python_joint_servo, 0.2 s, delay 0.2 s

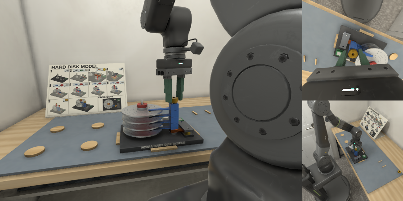R joints -2 21 112 1 47 166, 401 -52 151, 0 1 -100, -28 96 1, 37. Torso joints 476. Base. Camera -23 175 261, 92 -32 -24, -34 -94 -3
arm.servo_j([-0.035, 0.367, 1.948, 0.009, 0.826, 2.889])
arm.gripper.move(0.037)
torso.move(0.476)
base.move(0.000, 0.000, 0.000)

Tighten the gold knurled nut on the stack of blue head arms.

arm.servo_j([-0.037, 0.368, 1.945, 0.008, 0.832, 2.413])
